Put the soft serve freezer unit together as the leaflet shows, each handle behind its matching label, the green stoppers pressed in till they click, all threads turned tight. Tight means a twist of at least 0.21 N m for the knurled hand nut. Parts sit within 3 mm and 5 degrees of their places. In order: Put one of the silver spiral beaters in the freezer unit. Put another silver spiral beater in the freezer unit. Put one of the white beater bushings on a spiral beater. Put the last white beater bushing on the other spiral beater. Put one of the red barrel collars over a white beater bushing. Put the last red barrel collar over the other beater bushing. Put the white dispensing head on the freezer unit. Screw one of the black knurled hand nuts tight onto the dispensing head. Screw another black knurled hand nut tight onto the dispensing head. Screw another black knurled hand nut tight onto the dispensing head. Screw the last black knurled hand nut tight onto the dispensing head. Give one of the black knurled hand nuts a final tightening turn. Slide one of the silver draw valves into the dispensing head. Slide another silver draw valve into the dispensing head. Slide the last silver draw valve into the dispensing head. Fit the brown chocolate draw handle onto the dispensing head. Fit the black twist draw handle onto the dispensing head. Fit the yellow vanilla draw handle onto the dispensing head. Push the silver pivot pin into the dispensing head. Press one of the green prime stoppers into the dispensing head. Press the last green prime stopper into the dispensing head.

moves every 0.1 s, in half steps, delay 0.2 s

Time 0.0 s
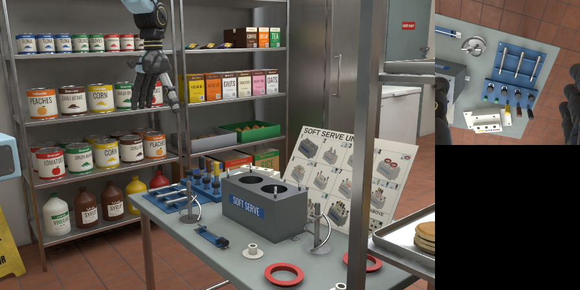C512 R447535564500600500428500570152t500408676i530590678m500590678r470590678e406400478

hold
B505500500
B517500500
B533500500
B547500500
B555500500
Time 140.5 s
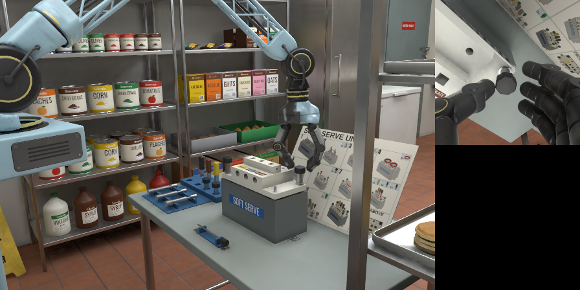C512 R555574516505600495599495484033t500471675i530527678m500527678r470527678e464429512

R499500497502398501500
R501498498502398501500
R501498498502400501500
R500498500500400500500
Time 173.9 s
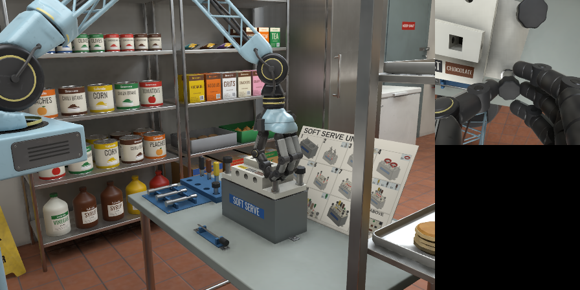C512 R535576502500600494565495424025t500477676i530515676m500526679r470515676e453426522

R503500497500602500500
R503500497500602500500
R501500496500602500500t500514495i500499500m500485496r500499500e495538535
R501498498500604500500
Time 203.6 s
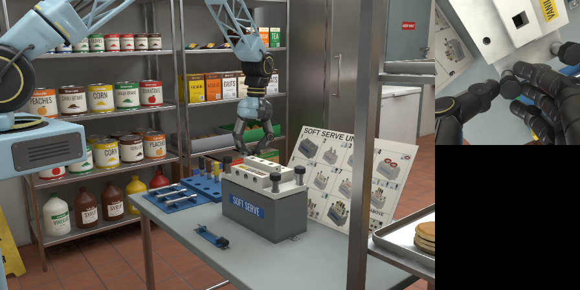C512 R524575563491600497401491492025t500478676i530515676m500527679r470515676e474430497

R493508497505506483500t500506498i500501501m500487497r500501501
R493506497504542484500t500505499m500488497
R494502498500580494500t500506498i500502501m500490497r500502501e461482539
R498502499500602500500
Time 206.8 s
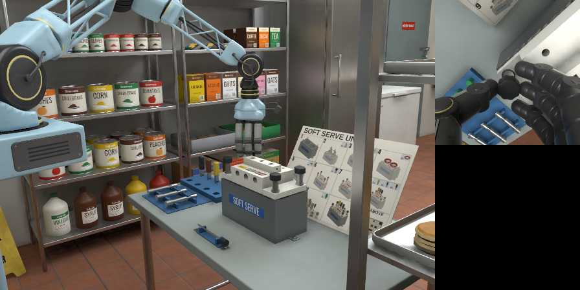C512 R523576563500600500471500404026t500476676i530517677m500526679r470517677e425445554

R498494499500496500500t500499500i500502500m500501500r500502500e497500501
R498488499500450500500i500503500r500503500e504482489
R501484498500418500500t500499499m500501499
R501486498500406500500t500499499i500502500r500502500e533444453
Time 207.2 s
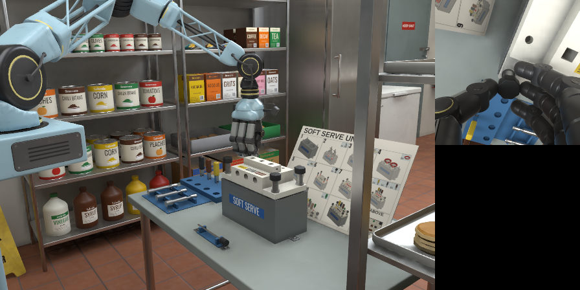C512 R523576562500600500443500418028t500475677i530517677m500526679r470517677e423447556

R501492498500404500500t500495500i500505500m500505500r500505500e539446449
R500496500502402501500t500495500i500507501m500504500r500507501e535458455
R500500500502402501500t500497500m500501500r500507501
R499500502500402500500i500504501m500498500
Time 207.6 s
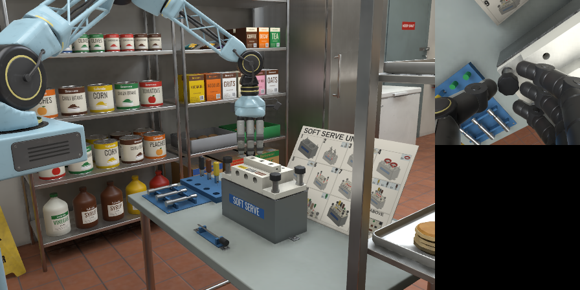C512 R523573562500600499502499400032t500473676i530520677m500528679r470520677e428438549

R500498500500402500500m500497499
R500498500500400500500
R501500498500398500500i500501500r500501500
R500500500500398500500
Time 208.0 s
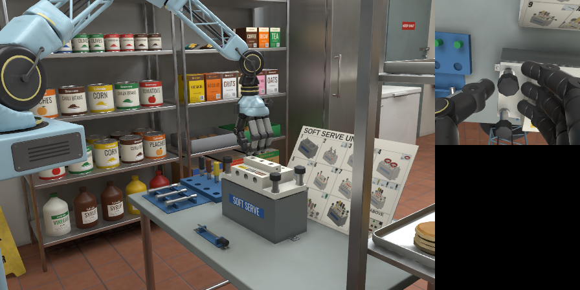C512 R523573562500600500566500425035t500470676i530526678m500529679r470526678e434432541

R500498500502400501500
R500498500502400501500e529482464
R501500498500398500500
R498502499500396500500
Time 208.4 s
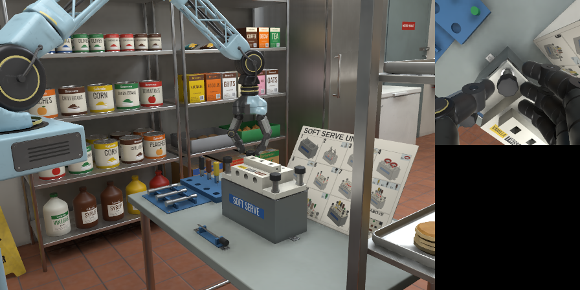C512 R523573563500600500599500488034t500470676i530527678m500527678r470527678e440428533

R500500500500396500500
R501498498500394500500
R501498498500394500500
R500500500500394500500
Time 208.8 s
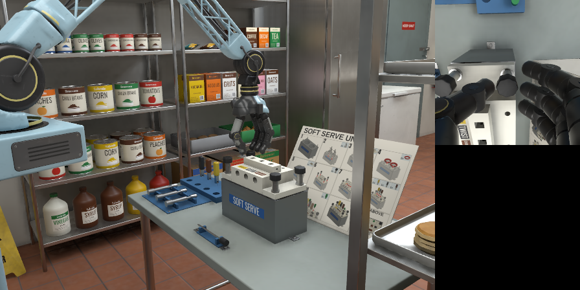C512 R523573562500600500582500558034t500470676i530527678m500527678r470527678e446425526

R501500498500394500500
R500500500500394500500e532496463
R500498500499394502500
R500500500499396502500
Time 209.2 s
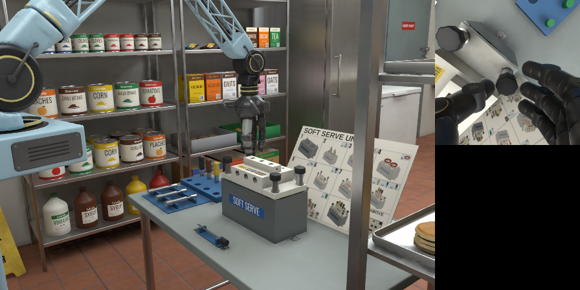C512 R523573562501600500519500598034t500470676i530527678m500527678r470527678e453423517

R501500498500396500500
R501500498502394501500
R500498500502394501500
R501500498500394500500e530506462
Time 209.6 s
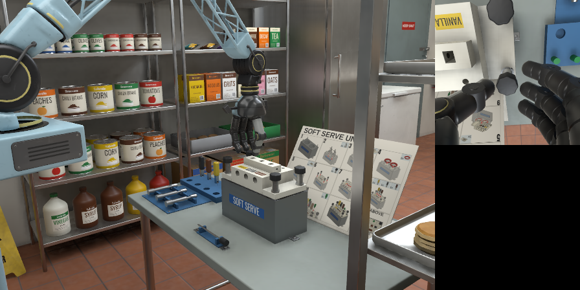C512 R523573562500600500447500584034t500470676i530527678m500527678r470527678e460422509

R500500500500394500500
R497502501500394500500
R500508500500394500500
R501518498500394500500t500502499i500499500
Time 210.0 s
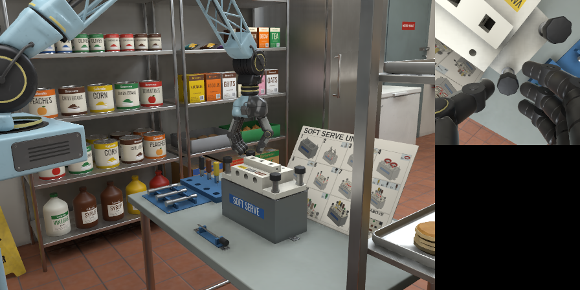C512 R523573562500600500403500524034t500470676i530527678m500527678r470527678e466424500

R500520500500422500500t500505499i500496500m500497500r500497500
R500512500500462500500t500506500i500495500m500496500r500495500
Rt500505500i500495500m500496500
Rt500499500i500495500m500501500r500495500
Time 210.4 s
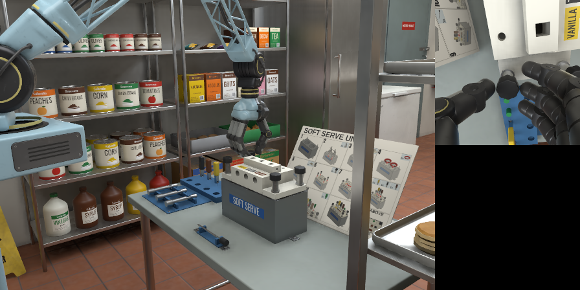C512 R523576562500600500410500456032t500472676i530526678m500527678r470527678e474427493

R500502500t500506498i500497499m500497499r500498499
Rt500517493i500493497m500491497r500493497
Rt500527488i500488495m500485495r500489495
Rt500528488i500488496m500484495r500489496
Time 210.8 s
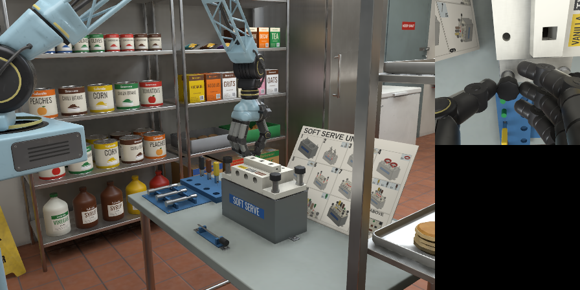C512 R523576562500600500412500452029t500474676i530520678m500526678r470521678e474428493

R496500499500510500500m500482495r500492498
R494500498500546500500m500480494
R494498498500584500500t500522491i500500501m500481495r500500501
R494498500500604500500t500519492i500502501m500482495r500502501e464484544
